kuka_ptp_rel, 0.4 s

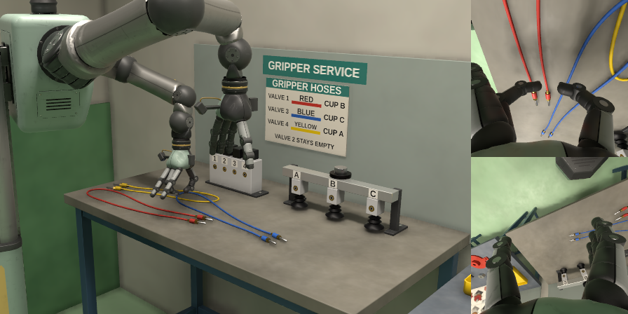R joints 140 67 -134 128 -82 17 55, 403 -357 311, 0 0 -100, 0 100 0, 126, tips 0 -75 145, 23 74 147, 0 74 147, -23 74 147. L joints 73 34 -97 100 -72 -11 -3, 453 116 64, -7 -11 -99, 92 38 -11, 23, tips 0 21 129, 23 -102 130, 0 -19 131, -23 -102 130. Torso joints 874. Base. Camera -183 -1509 645, 44 86 -25, 89 -45 0

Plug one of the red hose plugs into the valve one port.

R: PTP_REL {A1 0.08, A2 -0.08, A3 0.08, A4 0.13, A5 -0.04, A6 0.10, A7 0.19}
L: PTP_REL {A1 -1.09, A2 -9.87, A3 1.32, A4 -9.02, A5 -0.62, A6 -0.54, A7 7.60}
L: GRIP(22.3)
